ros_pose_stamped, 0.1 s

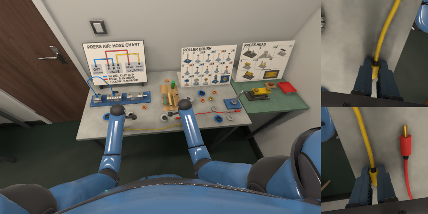R 475 -214 14, 0 -17 -99, 100 -1 0, 14. L 479 216 14, 0 18 -98, -100 1 0, 14. Base. Camera 100 -8 804, 55 -6 -83, -10 -99 0
right_pose: {position: {x: 0.4753, y: -0.2137, z: 0.0142}, orientation: {x: 0.708, y: 0.701, z: -0.059, w: 0.059}}
right_gripper: {position: 0.0143}
left_pose: {position: {x: 0.4792, y: 0.2163, z: 0.0143}, orientation: {x: -0.700, y: 0.709, z: 0.061, w: 0.063}}
left_gripper: {position: 0.0142}
base: {forward: 0.0000, left: 0.0000, turn_left: 0.000}

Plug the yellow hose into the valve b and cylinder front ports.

right_pose: {position: {x: 0.4755, y: -0.2137, z: 0.0129}, orientation: {x: 0.708, y: 0.701, z: -0.059, w: 0.059}}
right_gripper: {position: 0.0000}
left_pose: {position: {x: 0.4800, y: 0.2165, z: 0.0130}, orientation: {x: -0.700, y: 0.709, z: 0.063, w: 0.063}}
left_gripper: {position: 0.0000}
base: {forward: -0.0001, left: -0.0001, turn_left: 0.000}
